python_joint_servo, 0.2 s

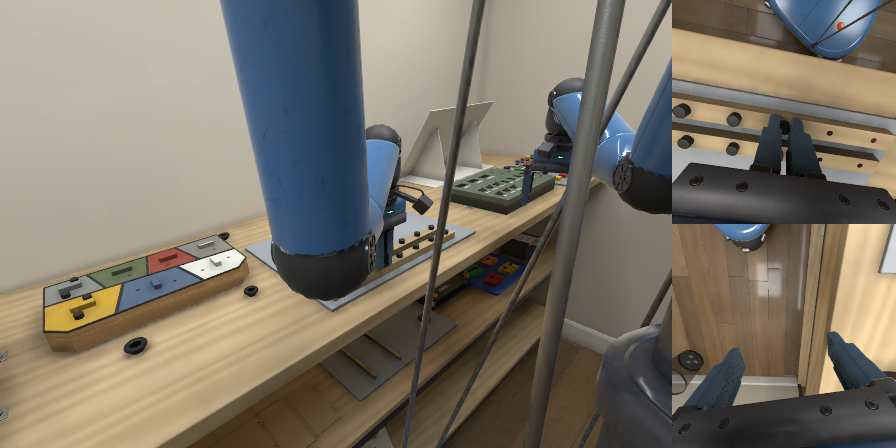R joints 20 9 103 0 -112 28, 456 -353 88, 0 0 -100, 74 67 0, 94. L joints -26 -1 106 0 -104 56, 392 65 38, 0 0 -100, -50 87 0, 12. Torso joints 778. Base. Camera -189 230 364, 92 -13 -38, -16 -98 -6
right.servo_j([0.351, 0.153, 1.796, 0.003, -1.951, 0.485])
right.gripper.move(0.094)
left.servo_j([-0.448, -0.022, 1.845, 0.003, -1.822, 0.970])
left.gripper.move(0.012)
torso.move(0.778)
base.move(0.000, 0.000, 0.000)

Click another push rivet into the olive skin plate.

left.servo_j([-0.448, -0.020, 1.855, 0.003, -1.833, 0.970])
left.gripper.move(0.000)
